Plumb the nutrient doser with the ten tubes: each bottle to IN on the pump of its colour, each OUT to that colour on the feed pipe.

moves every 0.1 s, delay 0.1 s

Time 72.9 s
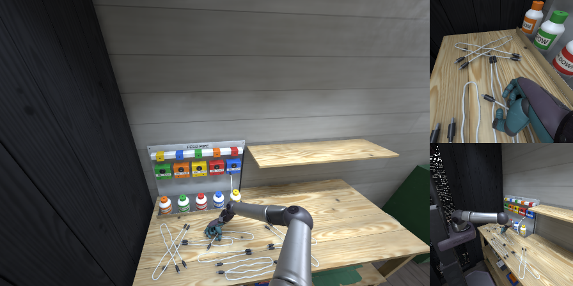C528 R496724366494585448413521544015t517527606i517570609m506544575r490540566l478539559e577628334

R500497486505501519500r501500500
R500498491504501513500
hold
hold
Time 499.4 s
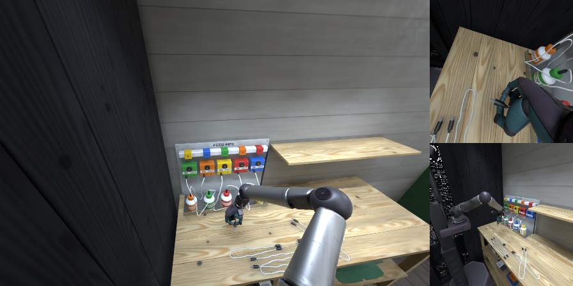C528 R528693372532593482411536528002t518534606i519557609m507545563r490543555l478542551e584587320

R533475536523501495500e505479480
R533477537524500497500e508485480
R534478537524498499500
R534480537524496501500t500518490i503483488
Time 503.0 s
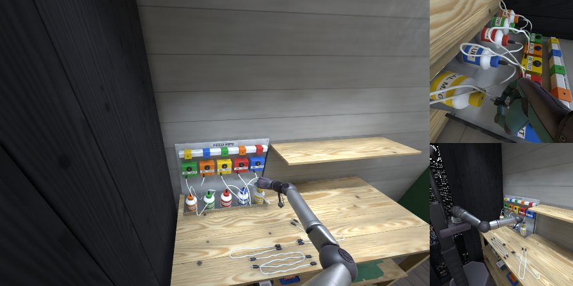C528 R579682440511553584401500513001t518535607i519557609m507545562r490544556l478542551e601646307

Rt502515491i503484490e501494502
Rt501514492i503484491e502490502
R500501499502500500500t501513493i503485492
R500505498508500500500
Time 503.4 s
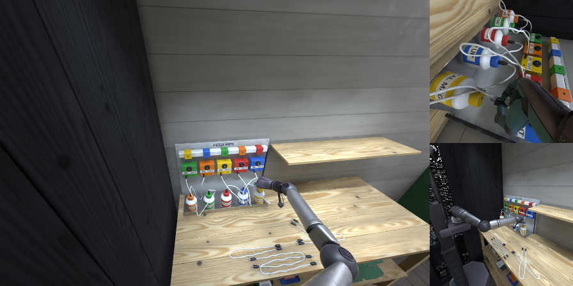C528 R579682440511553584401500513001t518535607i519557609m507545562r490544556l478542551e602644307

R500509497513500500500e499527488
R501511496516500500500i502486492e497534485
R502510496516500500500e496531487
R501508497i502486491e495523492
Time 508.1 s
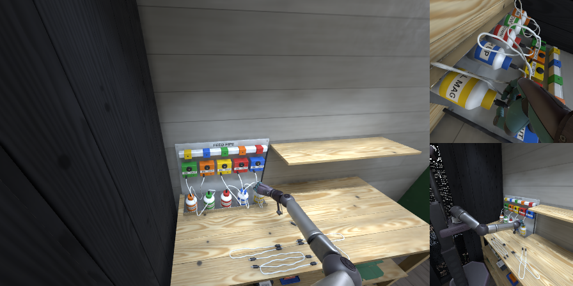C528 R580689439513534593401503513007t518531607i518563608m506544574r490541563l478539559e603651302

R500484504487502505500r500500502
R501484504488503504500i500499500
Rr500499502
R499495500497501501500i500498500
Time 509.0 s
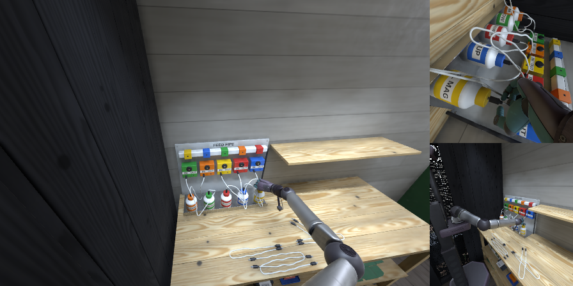C528 R580685440513547587401500515005t518533606i518561608m506543574r490540566l478539559e603640306

Ri501494500
Ri500499499
Rt500499500
Rt501509494i502489493m500500498r500500498l501500499
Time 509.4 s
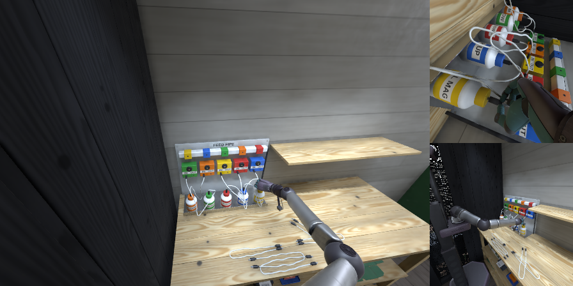C528 R580685440513547587401500515000t518536607i519556609m506543574r490540566l478539559e604640306

Rt502517488i504481487m500500497r500500497l501500497
Rt502514491i503485491m500500497
Rt502512493i503487493m500500497r500500497
Rm500500497r500500497l501501497
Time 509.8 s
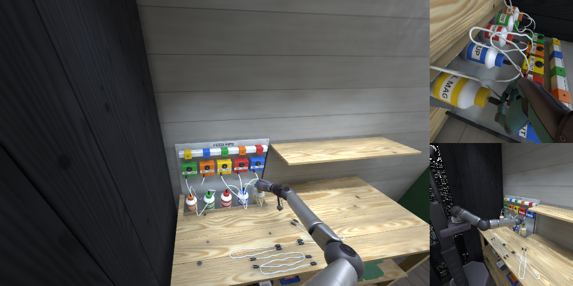C528 R580685440513547587401500515000t518537606i519555607m506543572r490540564l479539557e604640306

Ri503486492m500500497
Rt502513492m500500497r500500497
Rm500500497r500500497l500500498
hold
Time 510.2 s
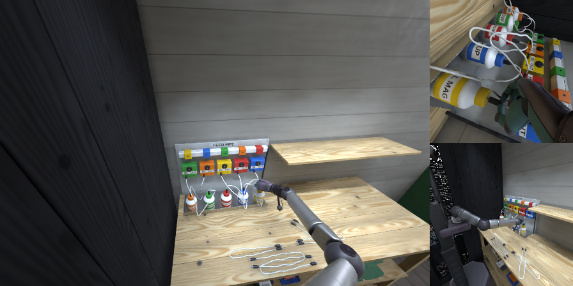C528 R580685440513547587401500515000t518537606i519554608m506543568r490540561l479540554e604640306

Ri503486491m500500497r500501497l500500498
hold
Rt501512493i502488492r500500499
Rt500505496i501496496m500500502r500500502l500500502
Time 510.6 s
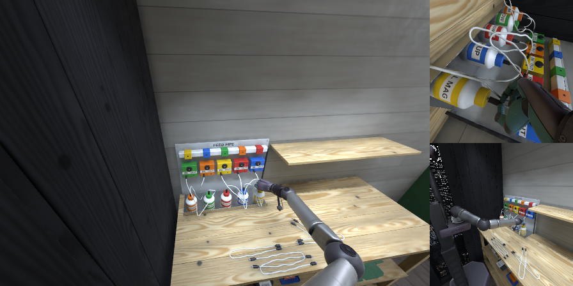C528 R580685440513547587401500515000t518537606i519554608m506544565r490541558l479540552e604640306

Rt500498500i499504499m500499507r500499507l500499505
Rt499495500i499508500m500499508r500499506
Rt499494502i498508501m500500506
Rt500495501i499507501m500501504r500500504l500500502
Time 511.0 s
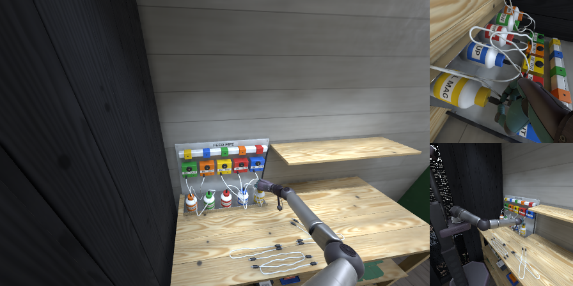C528 R580685440513547587401500515000t518536606i519558607m506542570r490540563l479539556e603640306

Rt500498500r499500504
Ri499503500r499501504l500500502
R499498500i499501500
R499498502
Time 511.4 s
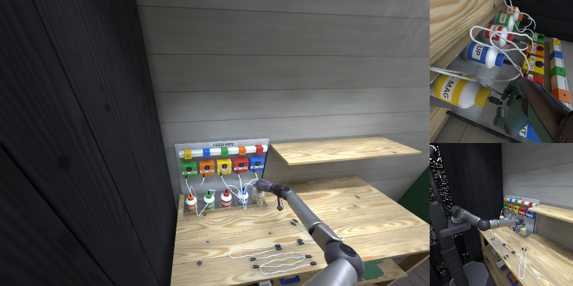C528 R580685440513547587401500515007t517531606i518564608m506543574r490540567l478539558e603640306

Ri500499500l501500501
hold
R499498500i500499500
Rt500504500i500495500r501500499
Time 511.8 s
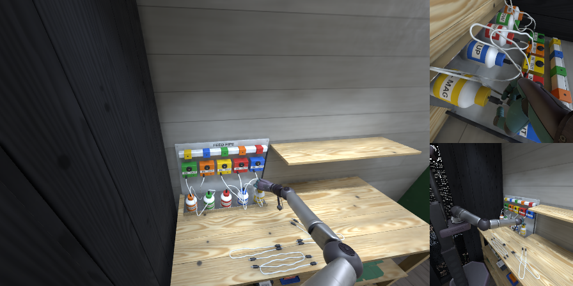C528 R580685440513547587401500515007t517531606i518564608m506543574r490540568l479539560e603640307

Rr501500498
Ri501495500
Rt500502500i501495500r500500499
Ri501495500
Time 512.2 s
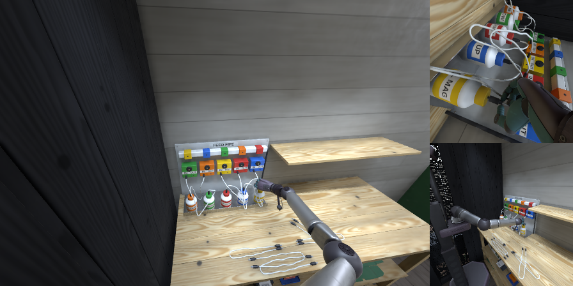C528 R580685441513547587401500515001t518535606i518559608m506543574r490540566l479539560e603640307

Rt500502500i500495500
Rt500500499i500497498
R500499499t501512493i502488492m500500498r500500498l500501498
Rt503521486i505480485m500500497r500500497l500500497
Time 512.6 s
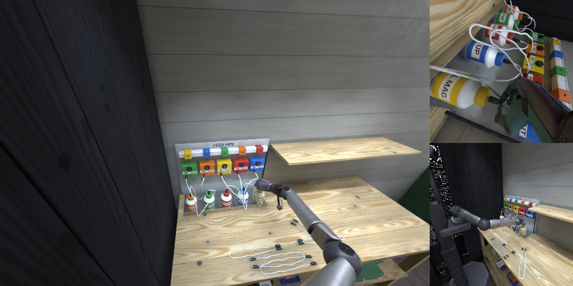C528 R580685441513547587401500515000t517536606i519555608m506543574r490540566l479539560e603640307

Rt504524483i505477482m500500497
Rm500500497r500500497l501500497
Rt504523483i505477482m500500497r500500497
Rm500500497l501501498
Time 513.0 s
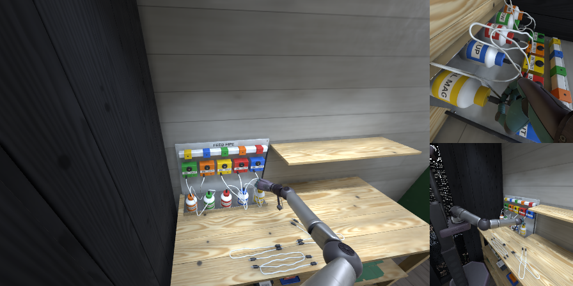C528 R580685441513547587401500515000t518539604i519554606m506543570r490540563l479539556e603640307

Rm500500497r500500497l500500498
Rt503523483m500500497l500500498
hold
Rm500500497r500501497l500501498
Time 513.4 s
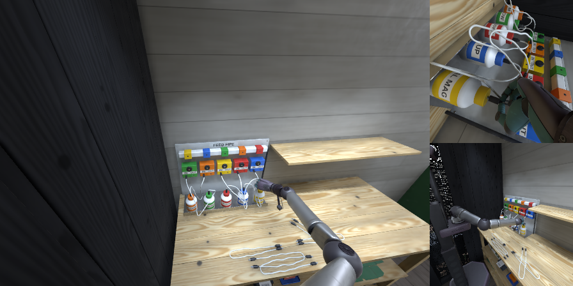C528 R580685441513547587401500515000t518539604i519554607m506544567r490540560l479540554e603640307

R500501499
R500503500t503520486i505479485m500500497l500501498
R501507500t503517490i504482489m500501497r500501498l500501498
R501510500m500501498
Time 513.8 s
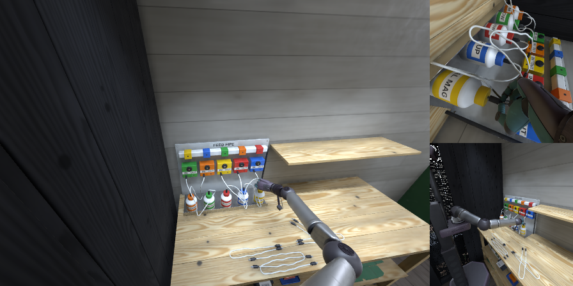C528 R580685441513547588401500515000t518539605i519554607m506544563r490541557l479541552e603640307

R501512499t503519488i505480487m500502499r499501499l500501499
Rt503522485i505478484m500501500r499501499
Rt504524482i506476481r499502499
Rt505526481i507475479
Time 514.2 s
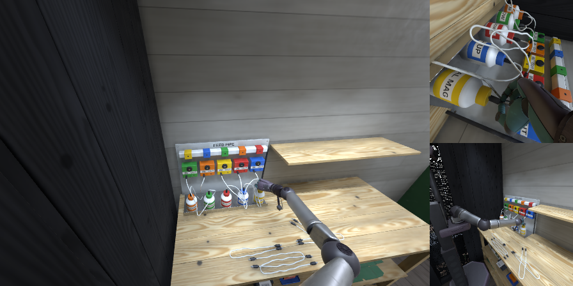C528 R581686442513546588401499515000t517539605i519554607m506545562r490542556l478542550e603641308

Rr500501500
Ri506475480
Rt504524482i506475481
R500502499t504523484i506476483
R499498500t504522485i505477484m500500501l500500501
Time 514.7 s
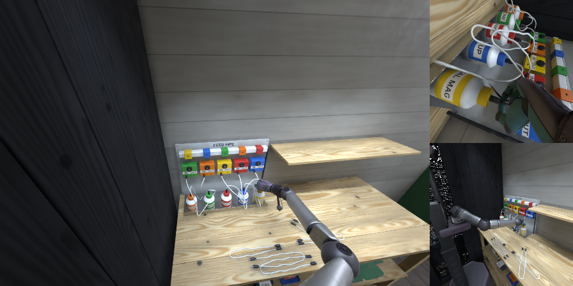C528 R581687442513547587401499515000t517539604i519554607m506545562r490543556l478542550e602641308

Rt502515491i503484490m500499503r500499502
R499498500t501501499i501500498m500499506r500498506l501498505
Rt500490502i499511501m500499509l501498507
Rt500487503i498513501m500501507l501498507
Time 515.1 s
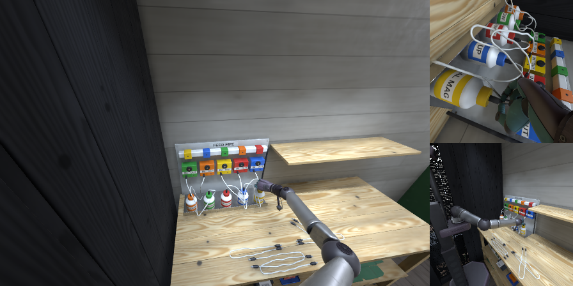C528 R580686441513547587401500515000t518539605i519554607m506544565r490542558l478541552e602641308

Rt499486503i497513501m500500506r500499503
Rt500494500i498509500m500499504r500499504
Rt500500499r500499505l500500501
Rt499495499i498510499m500500503r500500505l500500501
